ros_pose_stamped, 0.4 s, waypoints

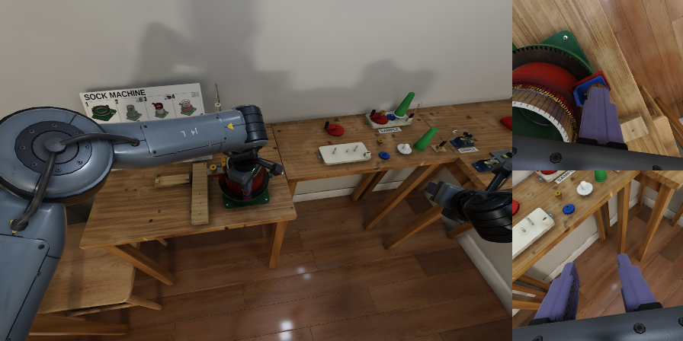R 583 -443 229, 69 -28 -67, -37 -93 0, 45. L 592 77 143, 0 0 -100, -92 40 0, 0. Base. Camera 234 8 714, 60 7 -80, 11 -99 0
right_pose: {position: {x: 0.5827, y: -0.4428, z: 0.2287}, orientation: {x: 0.897, y: -0.173, z: 0.399, w: 0.079}}
right_gripper: {position: 0.0447}
left_pose: {position: {x: 0.5923, y: 0.0772, z: 0.1425}, orientation: {x: 0.548, y: -0.836, z: 0.000, w: 0.001}}
left_gripper: {position: 0.0000}
base: {forward: 0.0000, left: 0.0000, turn_left: 0.000}

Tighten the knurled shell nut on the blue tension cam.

right_pose: {position: {x: 0.5826, y: -0.4429, z: 0.2284}, orientation: {x: 0.897, y: -0.173, z: 0.399, w: 0.079}}
left_pose: {position: {x: 0.5918, y: 0.0773, z: 0.1424}, orientation: {x: 0.834, y: -0.552, z: 0.000, w: 0.001}}
left_gripper: {position: 0.0280}
base: {forward: 0.0000, left: -0.0001, turn_left: 0.000}
